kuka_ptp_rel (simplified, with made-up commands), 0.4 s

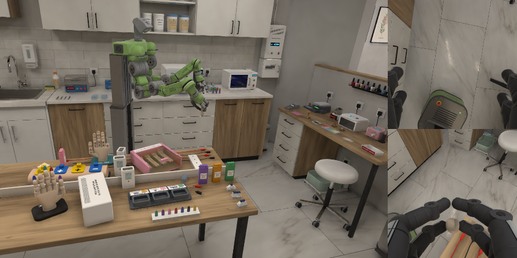R joints 40 17 81 14 101 -140 66, 576 -380 307, 40 56 -72, 81 -58 -1, 1, tips 19 -10 144, 18 8 144, -18 15 146, -18 -15 146. L joints 12 -13 91 50 123 146 -132, 543 284 260, 26 2 -96, 45 -89 10, 126, tips 18 74 147, 18 -74 147, -18 -74 147, -18 74 147. Torso joints 745. Base. Camera 599 -2072 836, -4 92 -38, 100 7 5

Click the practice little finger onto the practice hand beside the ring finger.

R: PTP_REL {A1 -0.36, A2 0.42, A3 -0.62, A4 0.11, A5 -0.51, A6 0.41, A7 -0.10}
R: GRIP(1.0)
L: PTP_REL {A1 0.10, A2 0.92, A3 -0.77, A4 -0.46, A5 0.31, A6 -0.31, A7 0.18}
SET_base({forward -90.2, left -29.1, turn_left -12.30})
